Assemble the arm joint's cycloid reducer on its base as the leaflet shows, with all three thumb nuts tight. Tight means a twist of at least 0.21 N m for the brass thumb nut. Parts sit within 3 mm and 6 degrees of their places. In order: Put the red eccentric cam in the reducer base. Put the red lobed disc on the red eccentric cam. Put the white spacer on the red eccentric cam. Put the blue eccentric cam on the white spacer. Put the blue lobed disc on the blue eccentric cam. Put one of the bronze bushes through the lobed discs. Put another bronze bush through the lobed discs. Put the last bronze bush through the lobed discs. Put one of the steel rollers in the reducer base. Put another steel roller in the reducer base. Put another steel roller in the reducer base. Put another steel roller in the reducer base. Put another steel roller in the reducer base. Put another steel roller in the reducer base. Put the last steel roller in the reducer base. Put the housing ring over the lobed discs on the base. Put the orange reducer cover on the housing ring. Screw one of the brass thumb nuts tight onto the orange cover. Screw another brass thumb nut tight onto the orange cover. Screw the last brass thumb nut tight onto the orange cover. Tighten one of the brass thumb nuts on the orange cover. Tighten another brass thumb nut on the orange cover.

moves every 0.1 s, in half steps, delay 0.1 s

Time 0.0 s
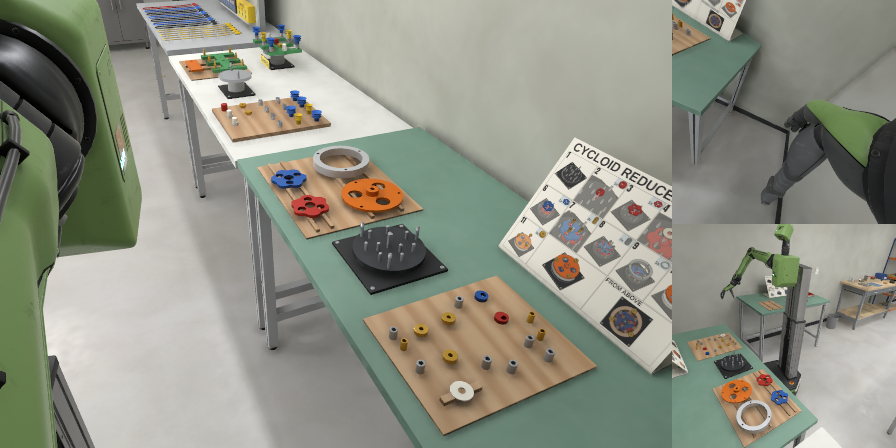C534 R551632270500600500597500525096t515488623i521606624m504606625r487607622e488525244

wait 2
Ri501500500r500489501
Ri502500500m501500500r500458494
Rm502500500r502437467
Rm502500500r503449447
Ri501500500r502477457
Rr501496479
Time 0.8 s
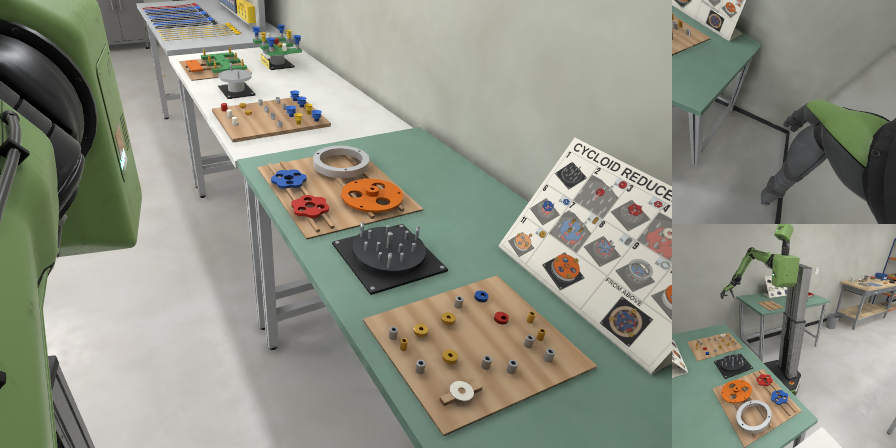C534 R551632270500600500597500525096t515488623i523606624m506606625r490540581e488525244

Rr500499493
Rr500500495
B500500502
B500500509
B500500519
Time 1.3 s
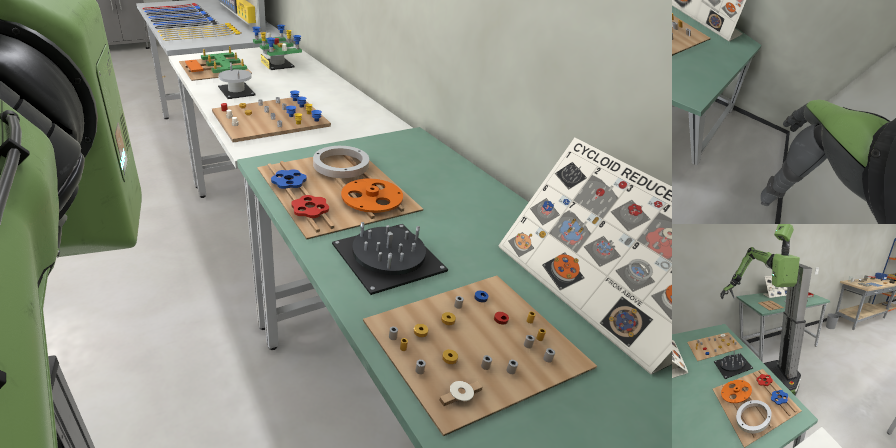C534 R552632271500600501597500525096t515488623i524605624m506606625r490540567e489525245

B500500528
R501500504 B500500536
R501498504 B500500544
B500500551
B500500558
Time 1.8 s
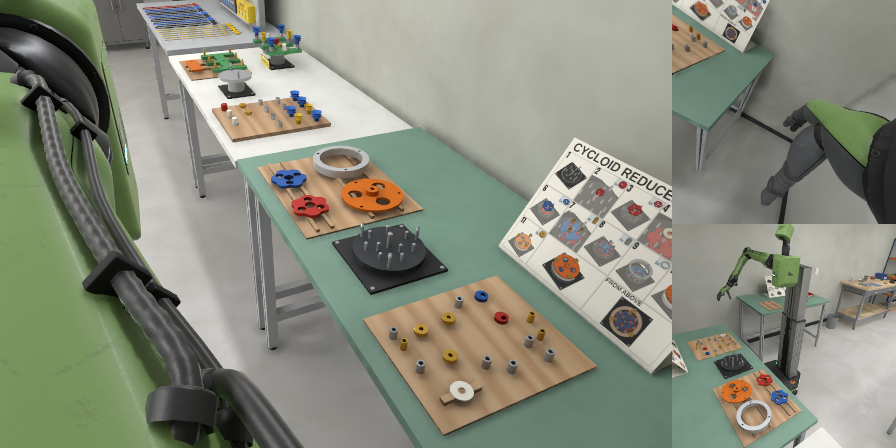C534 R562631289500600501593500538096t515488623i524605624m506606625r490540567e505525256

B500500564
B500500569
B500500573
R499498502 B500500576
R499498502 B500500578
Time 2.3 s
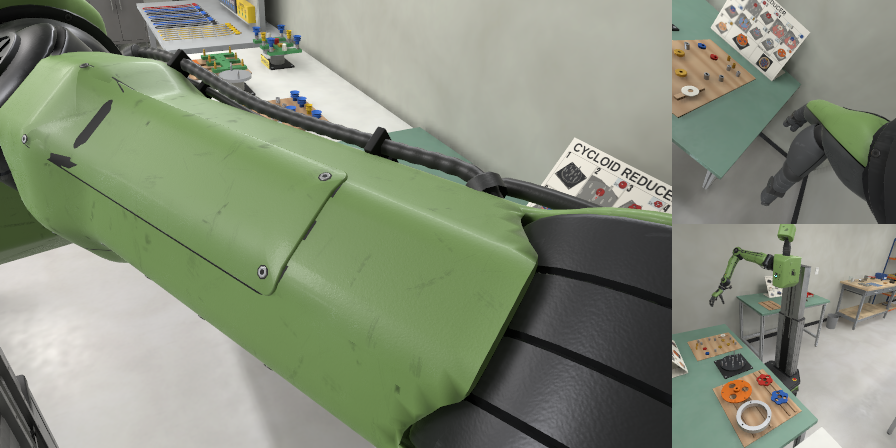C534 R574631328500600500580500560096t515488623i524605624m506606625r490540567e529525282

B500500580
B500500581
B500500580
B500500578
B500500575
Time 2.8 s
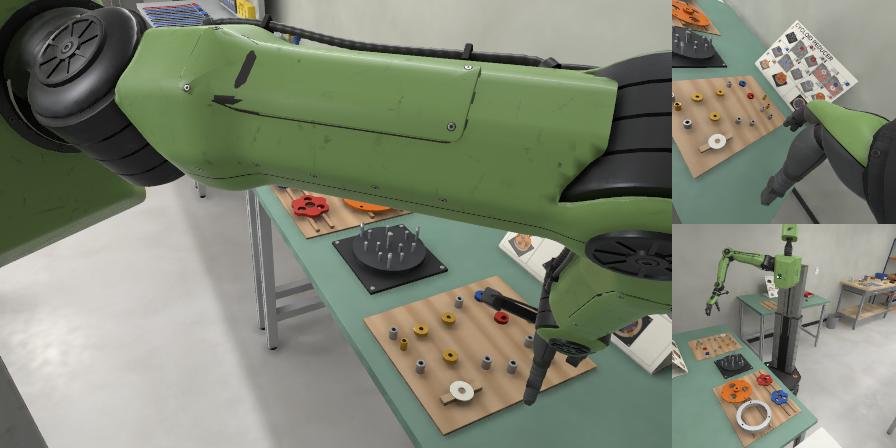C534 R576631376499600500558500582096t515488623i524605624m506606625r490540567e546525319

B500500572
B500500567
B500500561
R499500498 B500500554
B500500548
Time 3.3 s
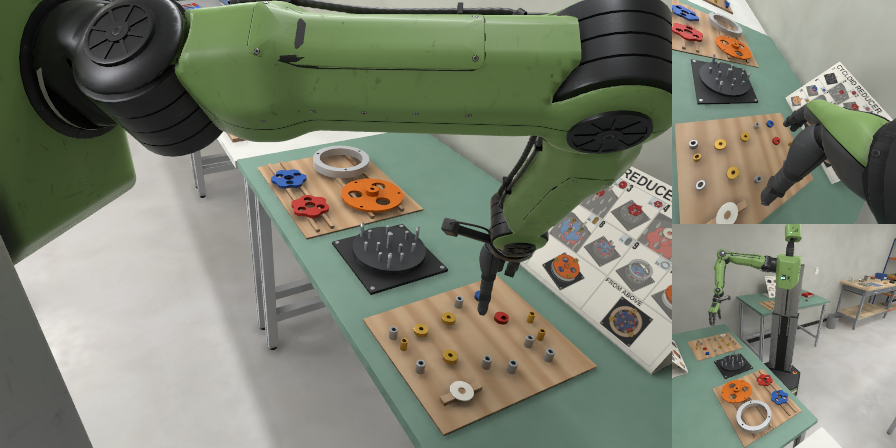C534 R565631415499600500535500594096t515488623i524605624m506606625r490540567e551525351

B500500540
B500500532
B500500523
R501500498 B500500515
hold
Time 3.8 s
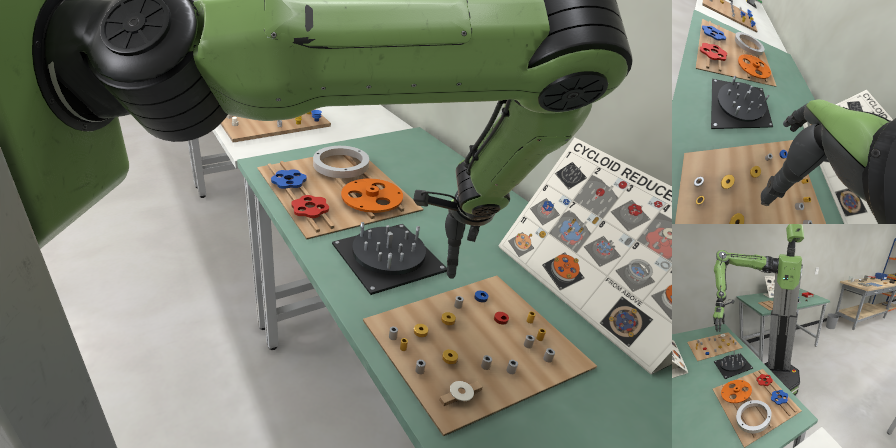C534 R556631433499600500523500597096t515488623i524605624m506606625r490540567e551525365

hold
hold
R500504500 B500500500
R498514501e500514500
R498528501e500528500
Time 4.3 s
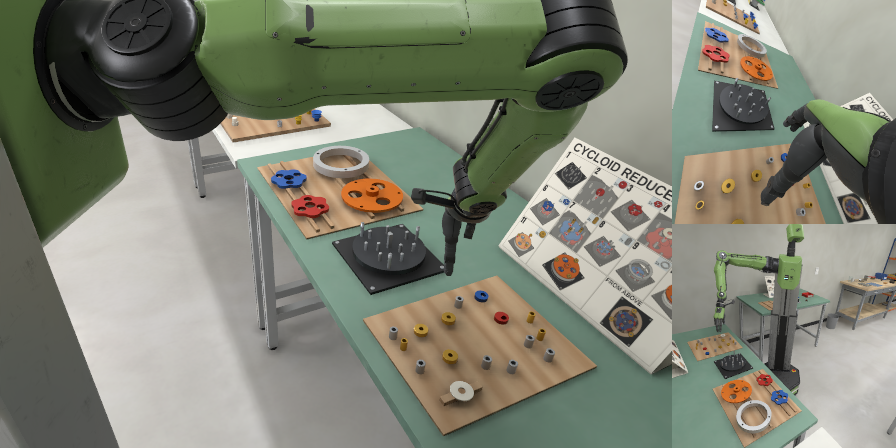C534 R556632433499600500522500598096t515488623i524605624m506606625r490540567e551527365

R500542500e499536504
R501552502e500540506
R501554502e500542506
R499552502e499542502
R499550504e501542502
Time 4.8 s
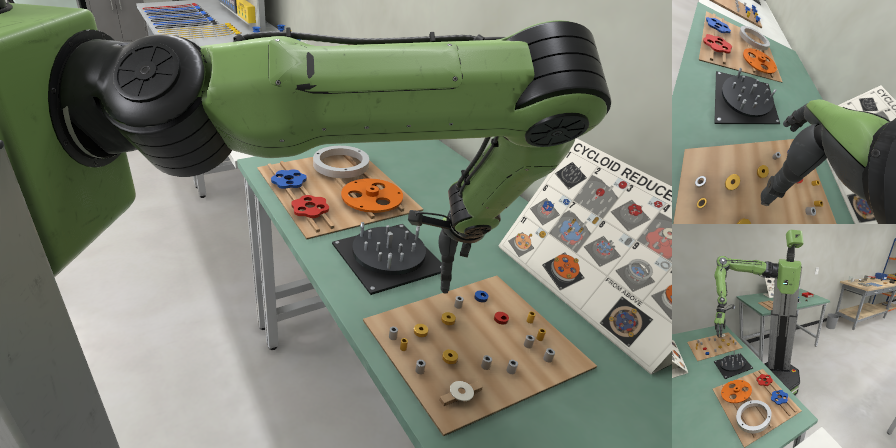C534 R556644433499600499522501597096t515488623i524605624m506606625r490540567e551538366

R499552504e501542502
R501552504e500542500
R499550504e500542500
R499544504e499544498
R499532504e500540494
